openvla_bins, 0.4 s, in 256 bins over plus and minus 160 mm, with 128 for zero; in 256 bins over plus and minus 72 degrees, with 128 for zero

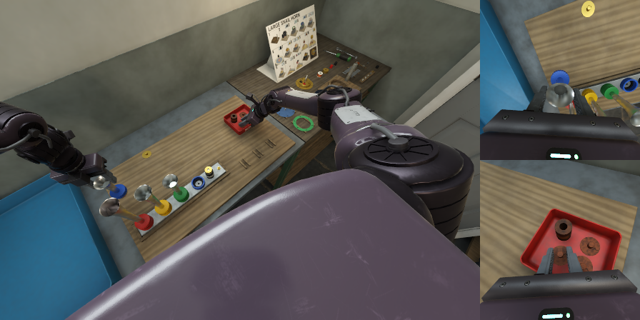R 13 -196 928, -61 21 76, 31 -82 47, 24. L -442 72 583, -1 50 87, 95 -28 17, 51. Camera 751, 0 -50 -87

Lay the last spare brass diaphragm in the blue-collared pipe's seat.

126 122 114 128 128 128 67 128 128 128 128 128 128 95
